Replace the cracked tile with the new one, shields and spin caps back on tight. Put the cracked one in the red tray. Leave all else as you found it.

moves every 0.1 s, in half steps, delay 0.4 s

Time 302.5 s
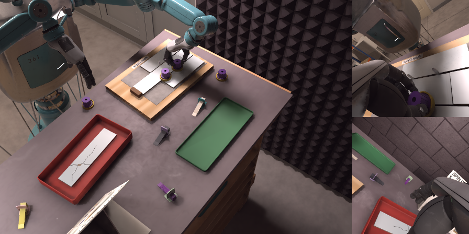C552 R414719467500600500569500428096t515488623i521606624m504606625e337691447 L490766526500600499599500488019t522471624i524434625m505439624e461716564

Lt496495499i500503500m500501500e497490497
L500494506t500501500i500499500m500499500
L497488505t499501500m500498500
L485474500t499502500i500498500m500498500
L470464490502498499500t499502500i500497500m500498500
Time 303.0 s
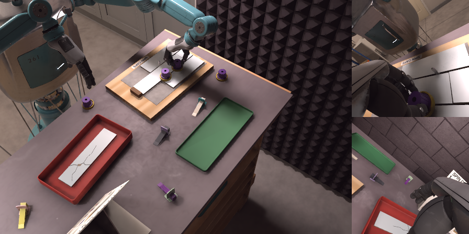C552 R414719467500600500569500428096t515488623i521606624m504606625e337691447 L490766526500600499599500487019t523471624i524434625m505439624e460716563

L443474475502484499500t498504500i500494500m500493500e510472549
L420488463502466499500t495510500i500489500m501486500e513480571
L404496455500448500500t494512500i500488500m501485500e514486577
L394498452498434501500t495509500i500493500e511490580
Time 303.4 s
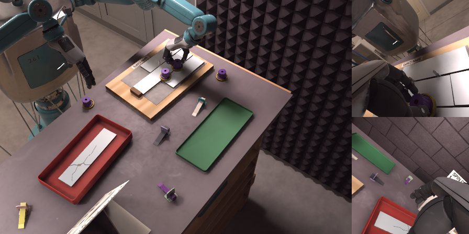C552 R414719467500600500569500428096t515488623i521606624m504606625e337691447 L489763526500600500599500486025t523475624i524432625m505437625e460713564

L389498449499428502500t497505500
L389498449499428502500t498502500
L389500449499428502500
L391502449499428502500
